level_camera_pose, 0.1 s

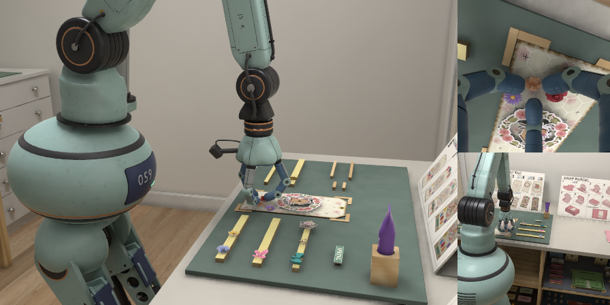R 56 421 994, 1 100 0, 46 0 89, 20, tips 0 -18 132, 15 9 133, -16 9 132. Base. Camera 446, -1 30 95, 100 2 0
R514605498501600500546500589020t500500500i500500500m500500500 B500500500

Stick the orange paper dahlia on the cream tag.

R514605499501600500546500589012t500504500i497498500m503498500
